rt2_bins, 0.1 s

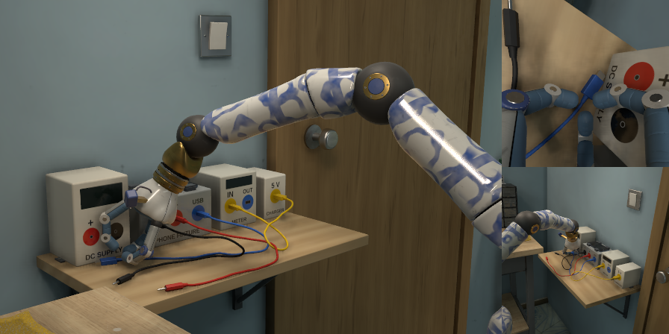R 680 283 15, 32 45 -83, 95 -18 27, 19, tips 0 -17 133, 15 9 132, -15 9 133. Base. Camera -285 869 398, 72 -67 -20, -68 -73 0

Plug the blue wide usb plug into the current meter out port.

0 128 128 127 128 128 128 222 128 128 128 128 128 128 128 128 128 128 128 128
